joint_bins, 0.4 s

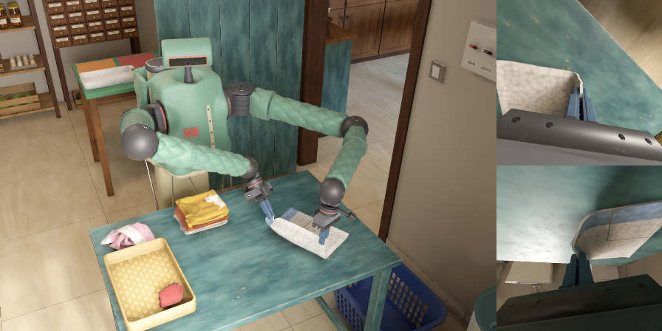R joints 114 18 -122 129 -133 68 -78, 646 67 84, 66 13 -74, -34 93 -14, 3. L joints 86 39 -84 91 89 -85 -108, 870 153 90, 5 -13 -99, 34 -93 14, 3. Torso joints 563. Base. Camera 1937 -736 1282, -74 40 -54, 48 87 -1

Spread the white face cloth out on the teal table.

130 101 123 120 139 153 123 6 113 148 141 141 133 158 118 1 128 128 128 128
